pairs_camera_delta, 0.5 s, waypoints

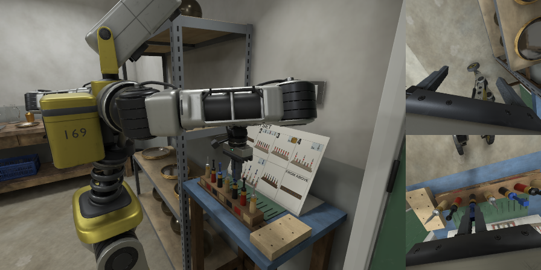R 123 149 747, 2 96 28, -51 -23 83, 8. L -449 50 1076, 1 96 28, 100 1 -8, 110. Base. Camera 482, -2 -96 -28

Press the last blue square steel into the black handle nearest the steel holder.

R: position x=+0 y=+15 z=+3 rotation rx=-0.1 ry=+0.0 rz=+0.0 grip=-8 | L: position x=+0 y=+0 z=+0 | base forward=+0 left=+0 turn_left=+0.0
